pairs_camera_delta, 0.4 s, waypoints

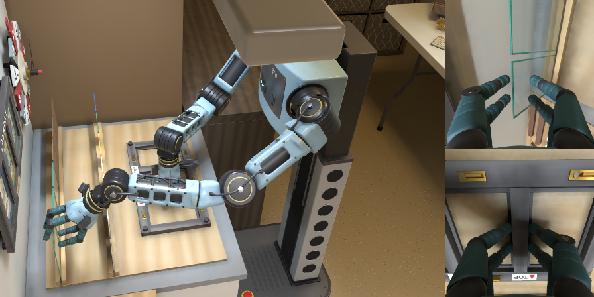R -170 142 1668, -6 76 65, 24 64 -73, 23, tips 19 -19 132, 19 21 132, -19 21 132, -19 -19 132. L -433 222 1364, -76 59 27, 60 49 63, 30, tips 19 23 131, 19 -23 131, -19 -23 131, -19 23 131. Base. Camera 1233, 6 -76 -65

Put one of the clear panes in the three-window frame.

R: position x=+1 y=-6 z=-5 rotation rx=+0.0 ry=+0.2 rz=+0.2 grip=-19 thumb thumb_x=+0 thumb_y=+26 thumb_z=-13 index index_x=+0 index_y=-36 index_z=-20 middle middle_x=+0 middle_y=-36 middle_z=-20 ring ring_x=+0 ring_y=+35 ring_z=-20 | L: position x=+0 y=+1 z=+1 grip=-10 thumb thumb_x=+0 thumb_y=-5 thumb_z=+0 index index_x=+0 index_y=+5 index_z=+0 middle middle_x=+0 middle_y=+6 middle_z=+0 ring ring_x=+0 ring_y=-5 ring_z=+0 | base forward=+0 left=+0 turn_left=+0.0
